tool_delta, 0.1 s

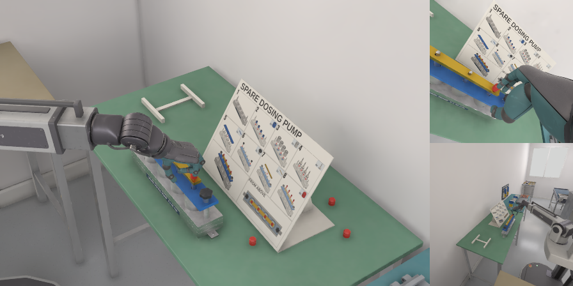R -91 1046 1176, 3 100 3, 89 -4 45, 41, tips 15 19 122, 24 75 123, 6 76 123, -9 31 78, -18 32 70. Base. Camera 1220, -1 63 78, 100 1 0

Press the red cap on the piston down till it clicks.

R499500502504499500503t500500499i500504500m500500500r500499498l501500500 B500500500
